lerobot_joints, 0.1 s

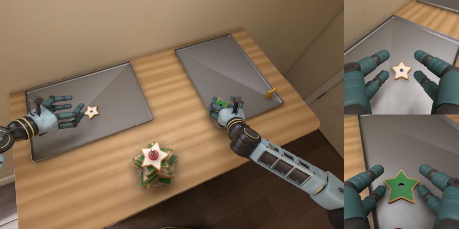R joints 81 23 -87 85 -154 58 -19, 690 -31 39, 86 13 -50, 15 -99 0, 51, tips 19 -34 131, 19 33 131, -19 33 131, -19 -34 131. L joints 62 87 -59 81 -49 47 -141, 580 481 104, 76 -41 -50, -47 -88 0, 35, tips 19 26 131, 19 -26 131, -19 -29 131, -19 28 132. Torso joints 575. Base. Camera 302 151 668, 45 1 -89, 9 -100 4
{"right_j1.pos": 80.6, "right_j2.pos": 22.7, "right_j3.pos": -87.0, "right_j4.pos": 84.8, "right_j5.pos": -154.0, "right_j6.pos": 58.0, "right_j7.pos": -18.9, "right_grip.pos": 45, "right_thumb_x.pos": 18.6, "right_thumb_y.pos": -33.5, "right_thumb_z.pos": 130.9, "right_index_x.pos": 18.6, "right_index_y.pos": 33.4, "right_index_z.pos": 131.0, "right_middle_x.pos": -18.6, "right_middle_y.pos": 33.5, "right_middle_z.pos": 130.9, "right_ring_x.pos": -18.6, "right_ring_y.pos": -33.5, "right_ring_z.pos": 130.9, "left_j1.pos": 62.4, "left_j2.pos": 87.2, "left_j3.pos": -58.8, "left_j4.pos": 81.3, "left_j5.pos": -49.5, "left_j6.pos": 46.7, "left_j7.pos": -140.7, "left_grip.pos": 31, "left_thumb_x.pos": 18.6, "left_thumb_y.pos": 25.9, "left_thumb_z.pos": 131.1, "left_index_x.pos": 18.6, "left_index_y.pos": -25.5, "left_index_z.pos": 131.0, "left_middle_x.pos": -18.6, "left_middle_y.pos": -28.5, "left_middle_z.pos": 131.4, "left_ring_x.pos": -18.6, "left_ring_y.pos": 28.1, "left_ring_z.pos": 131.6, "t1.pos": 575.2, "forward.pos": 0.0, "left.pos": 0.0, "turn_left.pos": 0.0}

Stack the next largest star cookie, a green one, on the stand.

{"right_j1.pos": 80.5, "right_j2.pos": 22.6, "right_j3.pos": -88.2, "right_j4.pos": 84.4, "right_j5.pos": -154.6, "right_j6.pos": 57.2, "right_j7.pos": -17.9, "right_grip.pos": 46, "right_thumb_x.pos": 18.6, "right_thumb_y.pos": -33.4, "right_thumb_z.pos": 131.0, "right_index_x.pos": 18.6, "right_index_y.pos": 33.7, "right_index_z.pos": 131.0, "right_middle_x.pos": -18.6, "right_middle_y.pos": 34.1, "right_middle_z.pos": 131.1, "right_ring_x.pos": -18.6, "right_ring_y.pos": -34.1, "right_ring_z.pos": 131.2, "left_j1.pos": 62.4, "left_j2.pos": 87.2, "left_j3.pos": -58.8, "left_j4.pos": 81.3, "left_j5.pos": -49.4, "left_j6.pos": 46.7, "left_j7.pos": -140.8, "left_grip.pos": 31, "left_thumb_x.pos": 18.6, "left_thumb_y.pos": 25.3, "left_thumb_z.pos": 131.2, "left_index_x.pos": 18.6, "left_index_y.pos": -25.7, "left_index_z.pos": 131.1, "left_middle_x.pos": -18.6, "left_middle_y.pos": -28.0, "left_middle_z.pos": 132.1, "left_ring_x.pos": -18.6, "left_ring_y.pos": 28.2, "left_ring_z.pos": 131.5, "t1.pos": 575.7, "forward.pos": 0.0, "left.pos": 0.0, "turn_left.pos": 0.0}
